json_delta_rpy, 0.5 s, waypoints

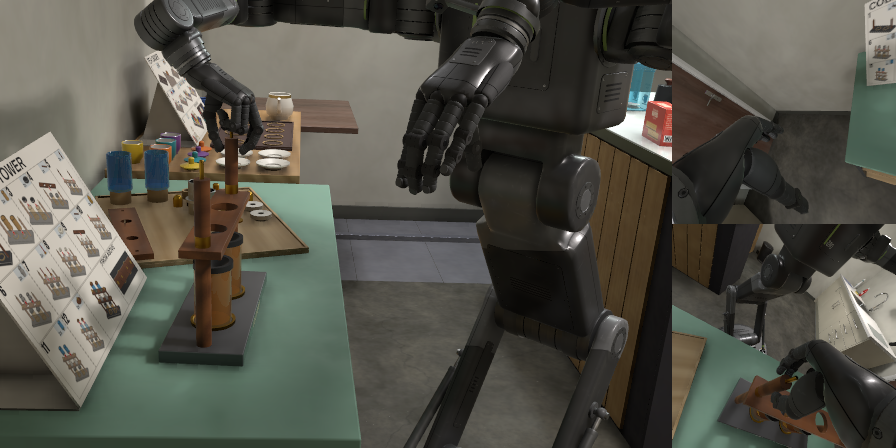R 376 -322 257, 0 1 -100, -62 79 1, 27, tips 15 26 124, 23 67 125, 6 68 125, -9 40 66, -21 39 59. L 512 199 344, 0 0 -100, -100 0 0, 96, tips 15 12 123, 21 -106 124, 4 -106 125, -13 -107 122, -28 -104 102. Base. Camera 1139 632 528, -70 -65 -31, -69 72 4

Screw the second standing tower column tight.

{"right": {"position": {"x": -1.4, "y": -0.4, "z": -0.5}, "rotation": {"roll": -0.3, "pitch": 0.2, "yaw": 6.7}, "thumb": {"thumb_x": -0.7, "thumb_y": -0.4, "thumb_z": 0.0}, "middle": {"middle_x": 0.0, "middle_y": 0.1, "middle_z": 0.0}, "ring": {"ring_x": 0.0, "ring_y": -0.1, "ring_z": -0.4}, "little": {"little_x": 0.2, "little_y": 0.0, "little_z": 0.1}}, "left": {"position": {"x": -0.9, "y": 0.2, "z": 0.5}}}
